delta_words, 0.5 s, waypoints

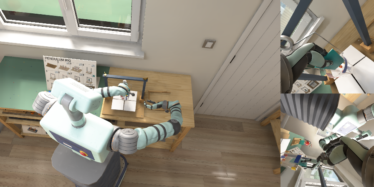R 135 1228 711, -75 25 61, -66 -33 -67, 22, tips 12 22 104, 20 56 105, 5 57 105. L -24 1283 839, -2 100 7, -6 6 -100, 0, tips 13 -33 105, 20 -45 105, 5 -45 105. Base. Camera 1486, 6 84 54, 100 -7 0

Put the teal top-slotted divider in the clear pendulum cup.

R right 0t500500500m500500500 L left 4 down 1t500497499i500502500m500501499 B500500500
